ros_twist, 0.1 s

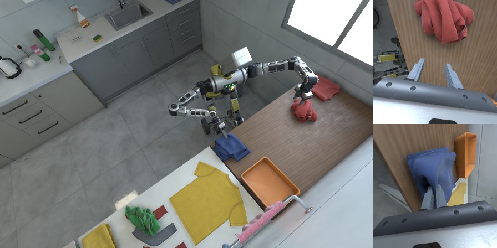R 463 -185 71, 76 22 -62, 59 17 79, 7. L 436 377 202, 0 -1 -100, 100 0 0, 51. Base. Camera 1010 -487 1345, -52 4 -86, 29 95 -14

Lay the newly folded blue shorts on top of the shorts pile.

right_twist: {linear: {x: -0.005, y: 0.008, z: 0.008}, angular: {x: 0.04, y: -0.07, z: 0.08}}
right_gripper: {position: 0.028}
left_twist: {linear: {x: 0.000, y: 0.000, z: 0.000}, angular: {x: 0.00, y: 0.00, z: 0.00}}
left_gripper: {position: 0.051}
cmd_vel: {linear: {x: 0.000, y: 0.000}, angular: {z: 0.00}}
